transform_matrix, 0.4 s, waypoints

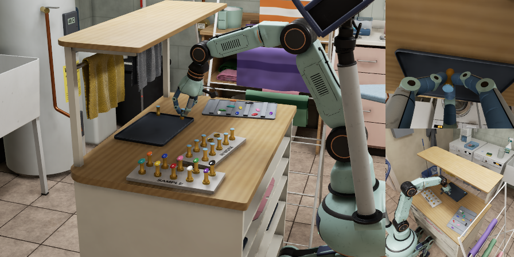R 571 -78 929, 33 -7 -94, 45 89 9, 7, tips 0 -13 146, 9 6 146, -9 6 145. Base. Camera -60 1735 1600, 29 -89 -36, -95 -31 0
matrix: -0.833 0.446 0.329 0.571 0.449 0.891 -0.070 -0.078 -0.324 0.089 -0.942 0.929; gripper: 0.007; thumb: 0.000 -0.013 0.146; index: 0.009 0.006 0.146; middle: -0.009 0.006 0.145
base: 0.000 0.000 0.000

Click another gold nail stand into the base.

matrix: -0.856 0.453 0.248 0.489 0.454 0.889 -0.059 -0.025 -0.247 0.062 -0.967 0.941; gripper: 0.000; thumb: 0.000 -0.001 0.140; index: -0.005 -0.005 0.136; middle: 0.003 -0.001 0.137
